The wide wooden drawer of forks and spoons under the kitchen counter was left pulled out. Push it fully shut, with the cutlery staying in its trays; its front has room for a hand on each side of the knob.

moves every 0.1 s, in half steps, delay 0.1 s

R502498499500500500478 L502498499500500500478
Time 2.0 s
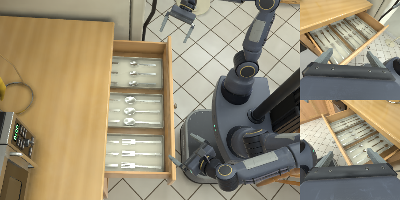C566 R546774454462560429411497545110e636716465 L549772326449561561572491569110e652715311

R506500499498504496500 L506500499501496497500
R515500500498510492460 L512502501502492495460
R524504500496518486460 L519504502501488493460
R530510499496524482460 L526510503502482490460
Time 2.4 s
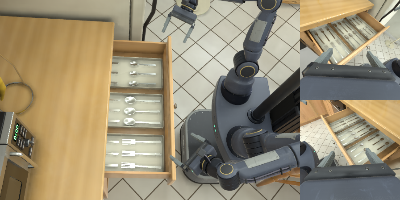C566 R549775454461561431415504552085e640716465 L551773326448562559567487573101e654715312

R533516500495526480460 L526518503503480488460
R532524498494526478460 L526526503502480486460
R528532498493526477466 L523534502502480486460
R526538499493526477460 L521540503503480488460
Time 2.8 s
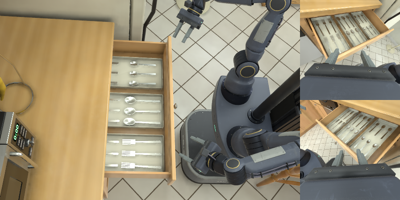C566 R555780454458565436428519567027e648716463 L557779327446566552553480582070e660716315

R524544500494528478500 L520548504503478488460
R522552499496528478500 L517556503504478485460
R519558498495528476500 L512560503504480485460
R515562500494528478500 L511564504502480486500
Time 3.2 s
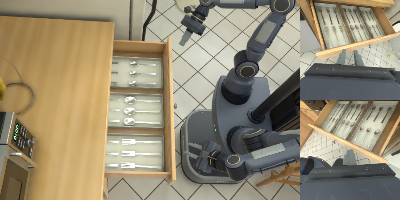C566 R560791454457570443449533579000e651716463 L560791327445570545537472589012e661716317

R511564499494526478500 L508568503503480488500
R508568498494526478500 L505570502503480488500
R504572498496526478500 L501574502502480486500
R499572498496526478500 L497576504502478486500
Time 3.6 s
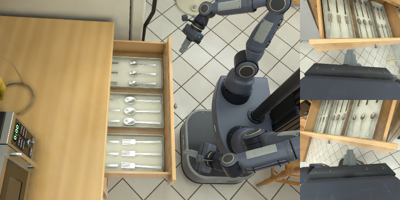C566 R561807453458574448472544586000e645716464 L561807328446575538520467592000e654715314

R493568499494526478500 L493570503501480488500
R491562500495524480500 L490562502502482490500
R487548500497520484500 L487548501502486490500
R484534499497516488500 L485536500501488493500
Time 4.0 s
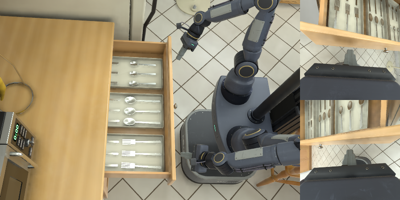C566 R559820453461579453495549587000e633717466 L558820329448579532504464593000e641715307

R488520499499510494500 L489520501500492496500
L497508499
L502500499
hold
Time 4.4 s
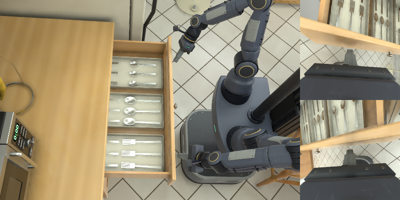C566 R557823453461580454500550587000e630717466 L557823329449580531500464593000e637716305

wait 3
R503498501 L502498499
hold
hold
R500498500 L500498500
R496498500 L494498501
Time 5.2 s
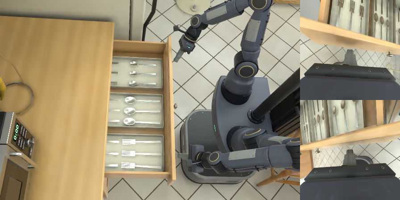C566 R557823453461580454500550587000e630717466 L557823329449580531500464593000e637716305

R488498499501500502500 L487498501501500502500
R480498500504502503500 L480498500499500503500
R476498500504502503500 L476498500
R471498500504502505500 L471498500499500503500
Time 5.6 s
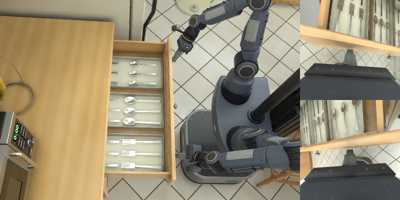C566 R553823453459580456500548588000e628717467 L552823329448580530500465594000e633717304

R464498499504502505500 L465498501500498504500
R452498501507502506500 L454498501498498505500
R443498500508504507500 L445500499498498505500
R432500501509504509500 L434500500498498505500
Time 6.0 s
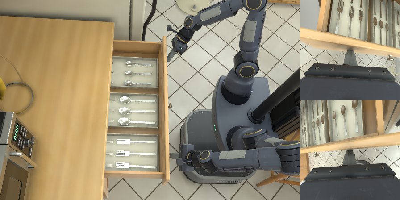C566 R543823453455580461500544590000e622718467 L543823329445578529500466594000e626719302

R423500501511504508500 L428498501499498507500
R417498501511504510500 L419498501497498508500
R414498500512506512500 L414498500497496508500
R408498501512506512500 L409498503497496508500
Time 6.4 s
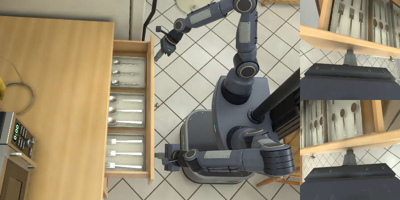C566 R526823453448580469500536593000e611721465 L525823329441576526500467595000e612722302

R408498501512504512500 L410498500498496510500
R410498502512504512500 L411498499498498510500
R412498501512504512500 L411498499497498508500
R409498503512502512500 L410498502497498508500
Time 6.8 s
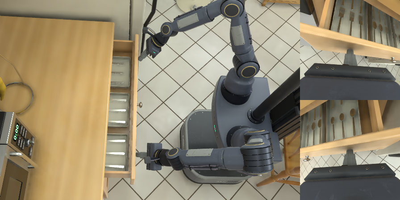C566 R505823453441578478501528596000e599726461 L505823329436573524501469595000e599727305

R409498503512502512500 L410498502496496511500
R419498501512504512500 L419498501498496510500
R426498502511502510500 L427496499497498508500
R436498501509502509500 L437498498499498507500
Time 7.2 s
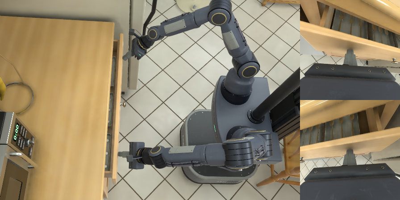C566 R486823454435574486500519598000e587732455 L486823329431569521501471596000e587733310

R447498500508502507500 L447498500498498505500
R458498500505502506500 L456498501498498505500
R465498501505500506500 L466498503
R474498501 L475498498e483516501
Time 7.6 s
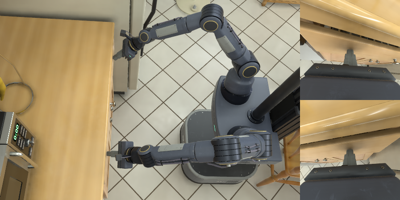C566 R476823454431572490500514599000e581736452 L475824329429567520500472596000e581738313

R482498500 L482498500e487512501
R487498500 L488498499
R491498500 L492498502
R493498499 L494498501
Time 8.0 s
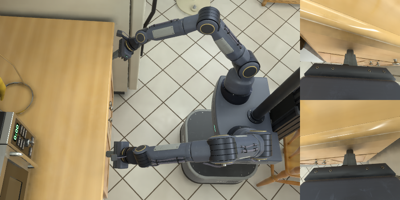C566 R473823454431572490500514599000e579738450 L472824329429567520500472596000e579739314

R494498501 L496498500
L496498500499500503500
hold
hold
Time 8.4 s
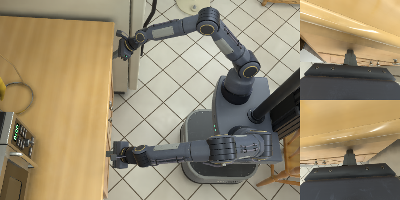C566 R473823454431572490500514599000e578738450 L472824329428567520501473596000e578740314

R506496499500500500516 L509494500500500500516
R524492500500500500540 L526490499501500497540
R551486500501500497540 L553486500500500496540
R571482500499500494540 L571482500499502494540
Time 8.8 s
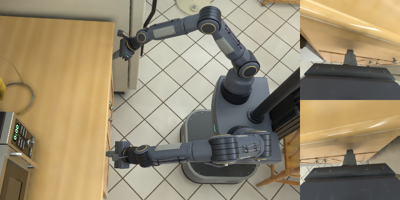C566 R478822454432573490500514599000e582735451 L477822329430568520500472596000e582736313

R581480499498498492540 L581478499499502494540
R583482499500498491540 L583480499500502491540
R576482498501498493540 L574484498500502491540
R565484498501500493540 L564486499499502494540
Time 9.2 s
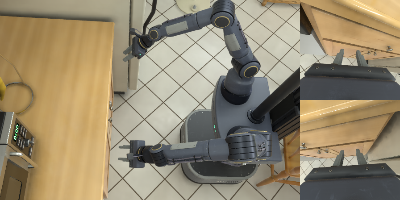C566 R495818453436576489500514599052e594725451 L494818329434572521500472596054e594727313

R545490501499500494540 L547490500500502496540
R529494500498500496540 L529492500501502497540
R515498500499500498529 L513496500501500497528
R506498499
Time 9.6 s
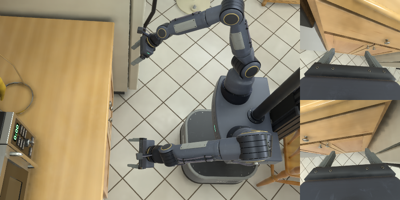C566 R502816453438578489500514599110e599722451 L501816329436573521500472596110e600724312

hold
hold
hold
hold
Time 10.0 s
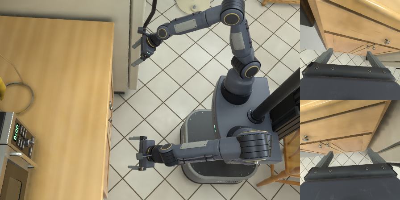C566 R502816454438578489500514599110e599722451 L501817329436574521500472596110e600724313

hold
hold
hold
hold
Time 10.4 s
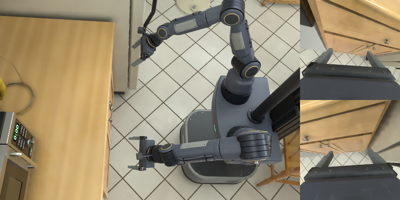C566 R502816454438578489500514599110e599722451 L501817329436574521500472596110e599724313

done
